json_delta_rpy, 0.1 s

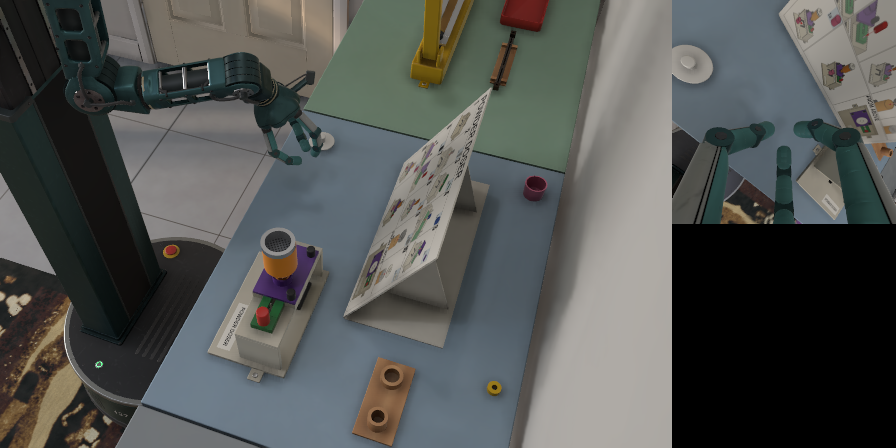R 382 140 123, 50 -3 -86, 37 -90 24, 27, tips 0 -22 151, 19 11 151, -19 11 151. Base. Camera 790 -780 1159, -22 58 -78, 94 35 0

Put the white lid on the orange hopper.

{"arm": {"position": {"x": -4.7, "y": 19.5, "z": -8.2}, "rotation": {"roll": 0.0, "pitch": -0.6, "yaw": 3.1}, "grip": 0.22}}
